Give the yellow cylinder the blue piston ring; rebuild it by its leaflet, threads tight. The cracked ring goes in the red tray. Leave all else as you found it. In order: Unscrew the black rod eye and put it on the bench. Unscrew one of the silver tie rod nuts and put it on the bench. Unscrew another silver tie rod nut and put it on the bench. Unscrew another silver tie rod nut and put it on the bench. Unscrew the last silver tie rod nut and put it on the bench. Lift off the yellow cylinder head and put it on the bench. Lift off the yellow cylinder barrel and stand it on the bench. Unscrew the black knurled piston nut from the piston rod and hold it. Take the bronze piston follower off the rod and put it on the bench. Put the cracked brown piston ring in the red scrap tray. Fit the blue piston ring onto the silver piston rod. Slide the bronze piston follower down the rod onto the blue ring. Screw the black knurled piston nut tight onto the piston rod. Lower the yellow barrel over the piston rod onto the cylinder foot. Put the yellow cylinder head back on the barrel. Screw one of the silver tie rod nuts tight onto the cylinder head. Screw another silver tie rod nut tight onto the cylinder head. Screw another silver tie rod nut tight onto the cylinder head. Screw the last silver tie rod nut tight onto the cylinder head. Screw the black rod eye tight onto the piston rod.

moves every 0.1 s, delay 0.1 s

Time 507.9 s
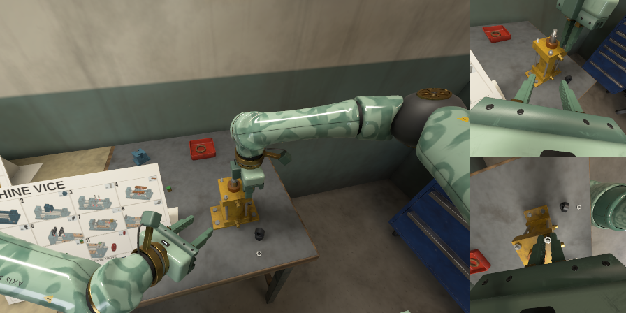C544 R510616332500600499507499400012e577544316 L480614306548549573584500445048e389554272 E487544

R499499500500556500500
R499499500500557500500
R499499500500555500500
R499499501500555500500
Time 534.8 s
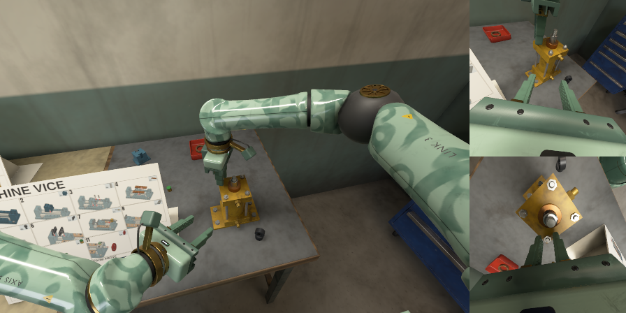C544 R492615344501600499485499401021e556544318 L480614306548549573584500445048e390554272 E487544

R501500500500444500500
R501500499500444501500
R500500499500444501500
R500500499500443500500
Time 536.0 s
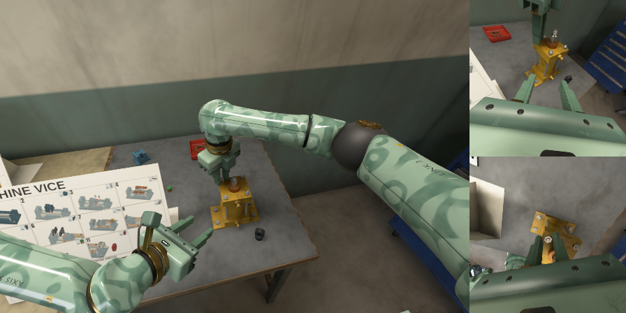C544 R492615344500600501554499584021e557560316 L480614306548549573584500445048e390554272 E487544

R500500499500468500500
R500500499500489500500
hold
R500500499500505500500
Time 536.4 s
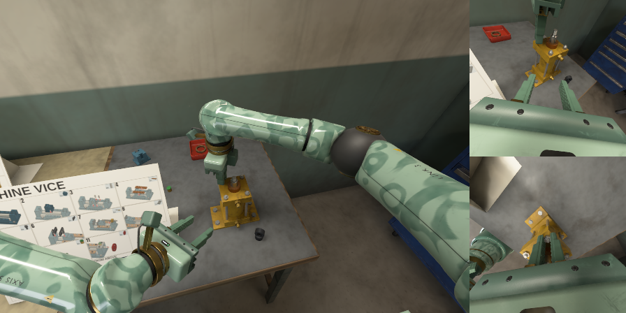C544 R492615344500600501527499596012e557561315 L480614306548549573584500445048e390554272 E487544

R500500499500525500500
R499500499500546500500
R500500499500555499500
R500500500500555499500
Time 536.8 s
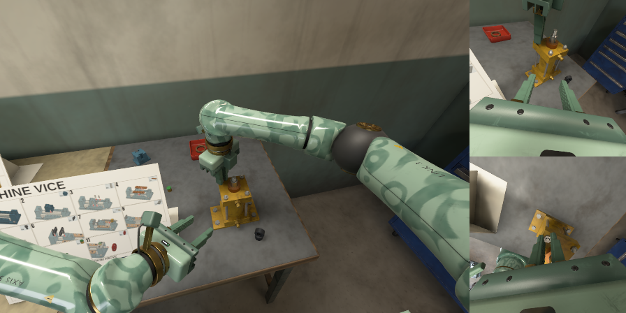C544 R492615344500600500576500564012e557559316 L480614306548549573584500445048e389554272 E487544

R500500500501556499500
R500500500501557499500e500487503
R500500500501556500500
R500500500500556500500
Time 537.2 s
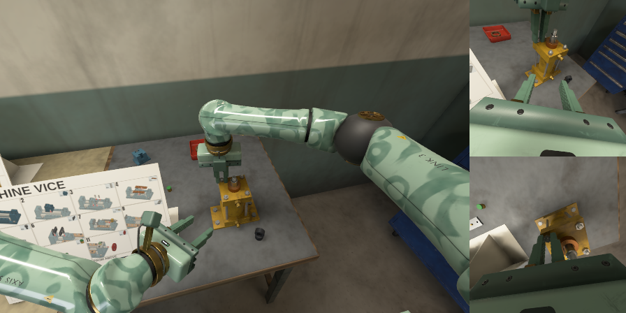C544 R492615344500600500600500493012e557555317 L480614306548549573584500445048e390554272 E487544

R500500500500556499500
R500499500500556499504
R500499500500555499500
R501499500501555499500
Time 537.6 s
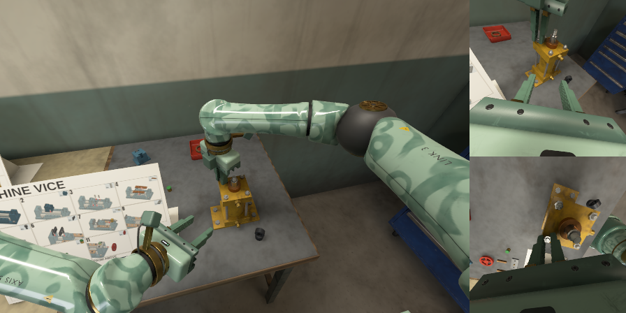C544 R491615344500600500559499419012e557550318 L480614306548549573584500445048e390554272 E487544

R501499500501556499500
R501499500500556500500e498485501
R500499500500556500500
R500499500500557500500
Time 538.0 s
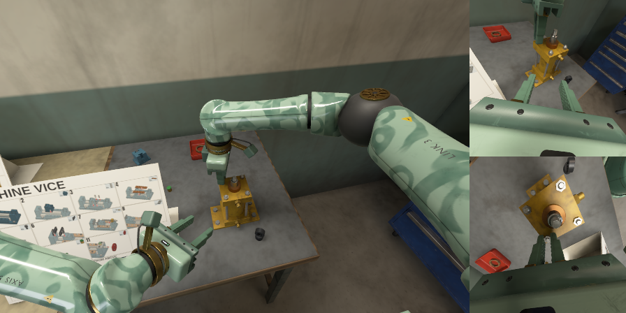C544 R492616344500600499477499403012e556545318 L480614306548549573584500445048e390554272 E487544

R500499500501556500500
R500499500501556499500
R500499500500555500500
R500499500500556500500
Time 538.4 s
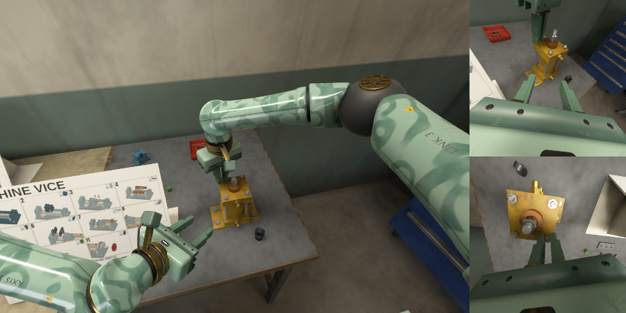C544 R492616344500600500406500465012e554539318 L480614306548549573584500445048e390554272 E487544

R500499500501556500500e494483499
R499498500501557500500
R499498500500557500500
R499498500501552501500
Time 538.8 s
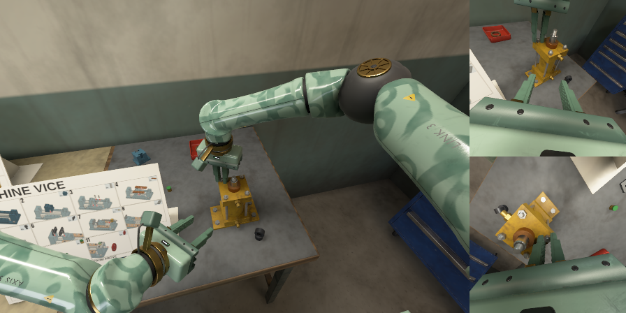C544 R492616344500600500408500540012e552534318 L480614306548549573584500445048e389554272 E487544

R499498500501532500500
R498498500500510500500
hold
hold
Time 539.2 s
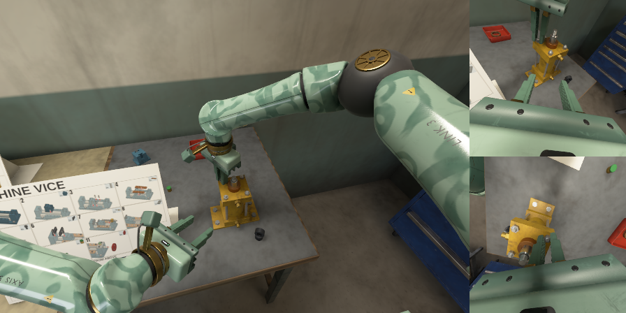C544 R492616344500600500431500572012e550530318 L480614306548549573584500445048e389554272 E487544

R498498500501500501510
R498498500501500501509
R499499500500499500500
hold
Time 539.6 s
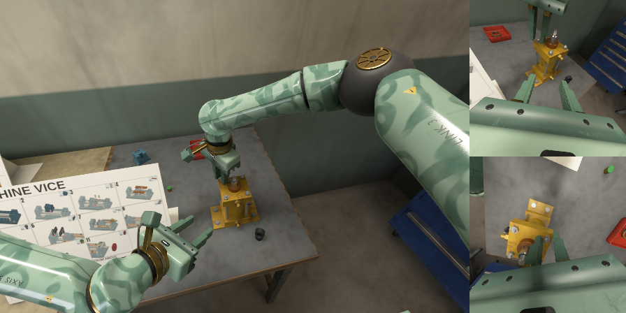C544 R491616344500600501431499573021e551530317 L480614306548549573584500445048e390554272 E487544

R501500499500487500500
R501500499500464500500
R500500499499448500500
R500500499499443500500
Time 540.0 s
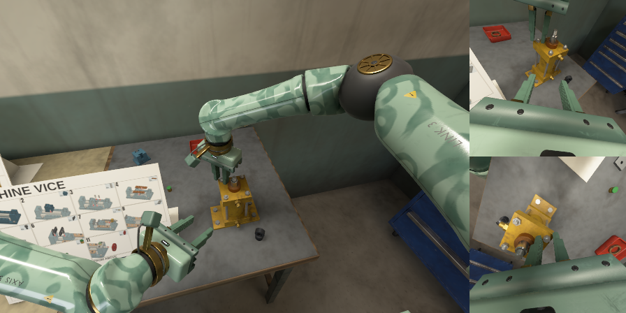C544 R491616344500600500405500532021e553534318 L480614306548549573584500445048e390554272 E487544

R501500500500444500500e505511501
R501500500500443500500
R501500499500443500500
R500500499500444500500
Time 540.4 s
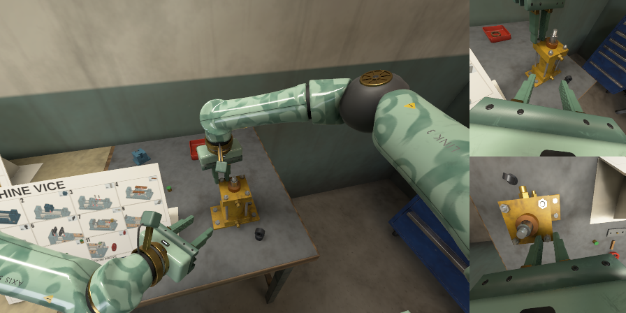C544 R492616344500600499415499448021e555540318 L480614306548549573584500445048e390554272 E487544

R500500499500445500500
R500500499500444500500
R501500500500443500500
R501500500500444500500
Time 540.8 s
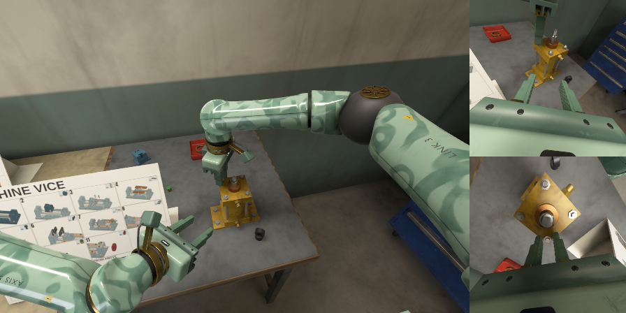C544 R492615344500600500473500404021e556544318 L480614306548549573584500445048e390554272 E487544

R500500500500443500500e500508499
R500500499500443500500
R500499499500444500500
R500500499500445500500
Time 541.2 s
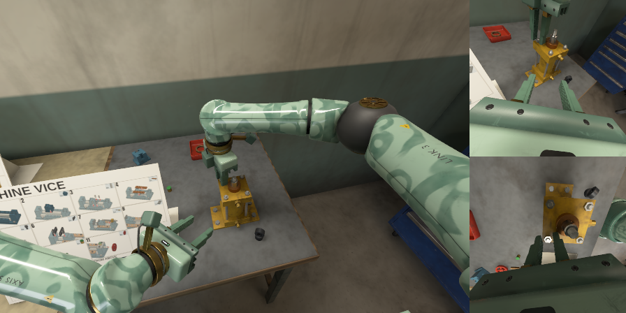C544 R492616344501600500566499425021e557550318 L480614306548549573584500445048e390554272 E487544

R500500499500444500500
R500500500500444500500
R500500500500444500500
R500500499500443501500
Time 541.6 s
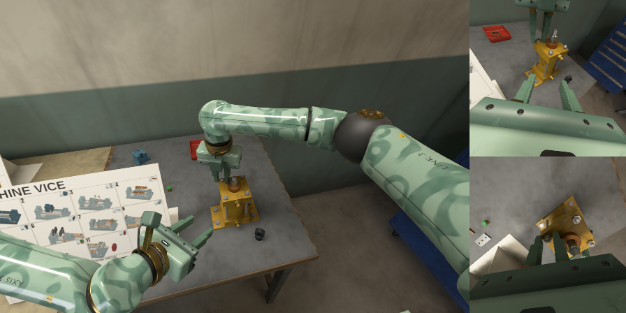C544 R492616344501600500600499491021e557554317 L480614306548549573584500445048e390554272 E487544

R501500499499444501500
R501500499499444500500
R500500499500443500500
R500500499500443501500
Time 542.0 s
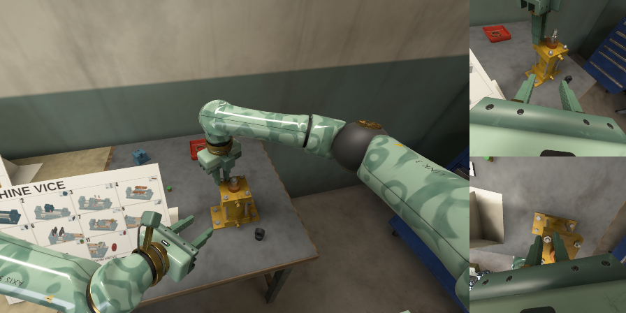C544 R492616344501600500571499571021e557559316 L480614306548549573584500445048e390554272 E487544

R500500500500457501486
R500500500500481500500
R500499499500496500500
hold
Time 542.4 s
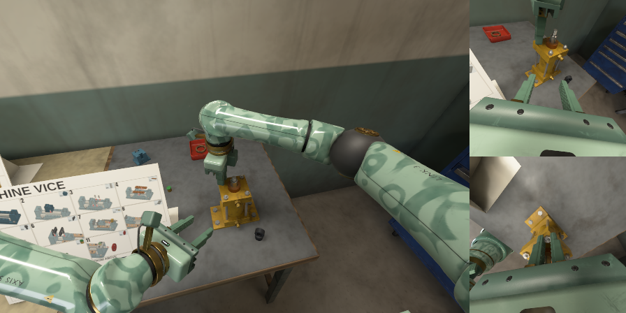C544 R492616344500600501528499596012e557562315 L480614306548549573584500445048e389554272 E487544

R500499499500513500500
R500499499500536500500
R500499499501551500500e500488504
R500499500501557499500
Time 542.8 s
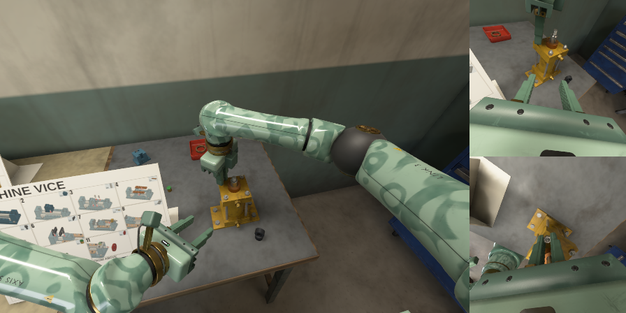C544 R492616344500600501568499573012e558559316 L480614306548549573584500445048e390554272 E487544

R500499500500557499500
R500499500500556499500
R500499500501557499500
R500499500501556499500
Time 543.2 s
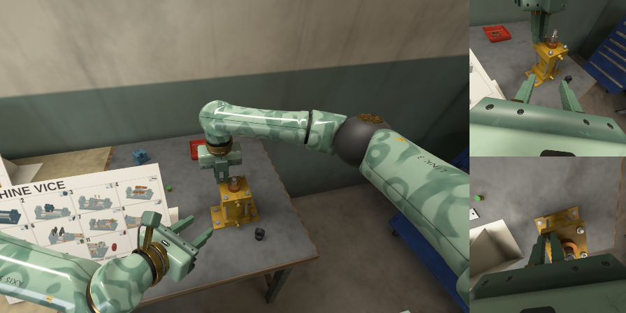C544 R492616344501600500600499505012e557556317 L480614306548549573584500445048e390554272 E487544

R500499500501556500500
R500499500501556500500
R500499500500557499500
R500498500500557499500e498485502
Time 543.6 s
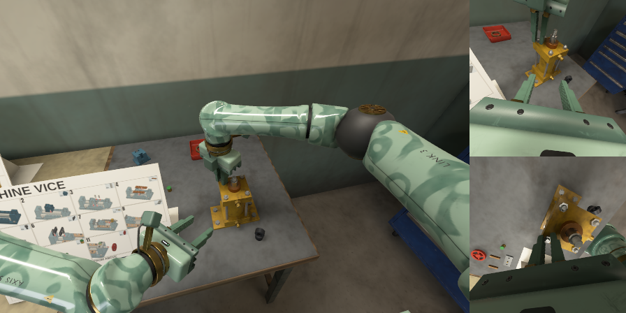C544 R491616344500600500568500427012e557552317 L480614306548549573584500445048e390554272 E487544

R501498500501556500500
R501498500500556500500
R501498500500556500500
R500498500500556499500
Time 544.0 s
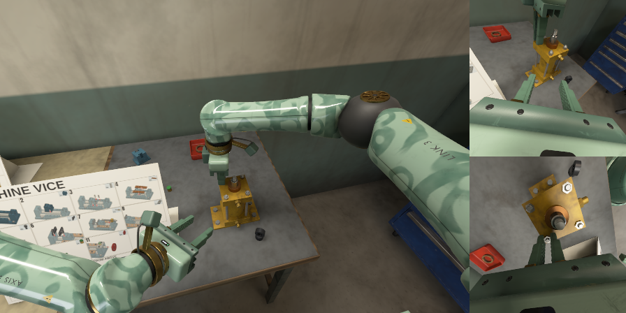C544 R492616344500600499488499401012e557546318 L480614306548549573584500445048e390554272 E487544

R500498500500557499500
R500498500501557500500e497484500
R500498500501556500500
R500498500500557500500
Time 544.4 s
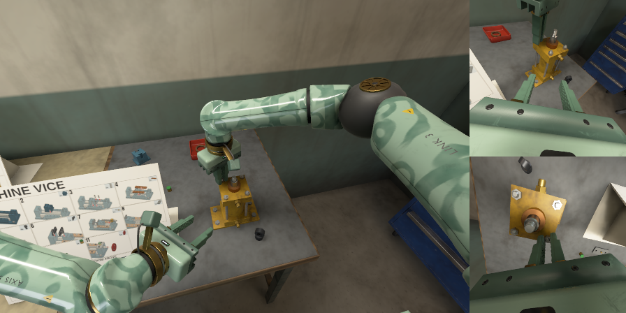C544 R492616344500600500416500446012e555541318 L480614306548549573584500445048e389554272 E487544

R500498500500556500500
R499498500501556500500
R499498500501556500500
R499498500500556500500e491483498
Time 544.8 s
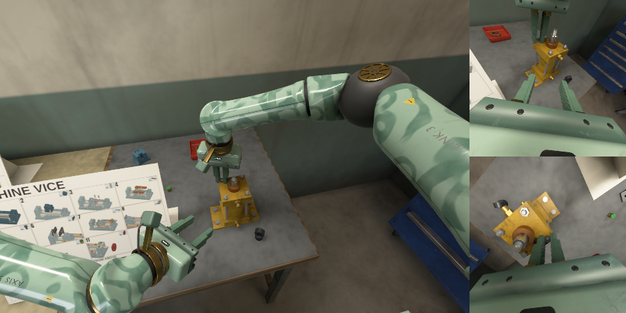C544 R492616344500600500405500530012e553536318 L480614306548549573584500445048e389554272 E487544

R499497500500542500500
R499497500501520500500
hold
hold
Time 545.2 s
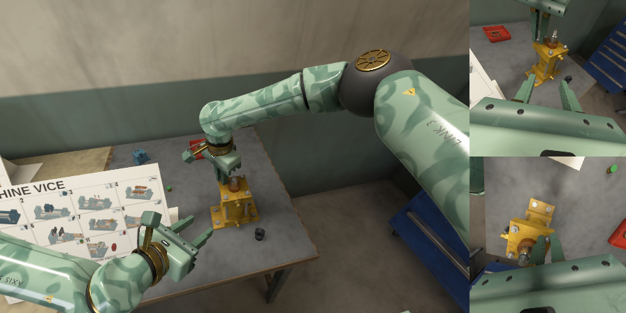C544 R492616344500600500431500572012e551530317 L480614306548549573584500445048e390554272 E487544

R498497500500500500510
R498497500500500500509
hold
hold
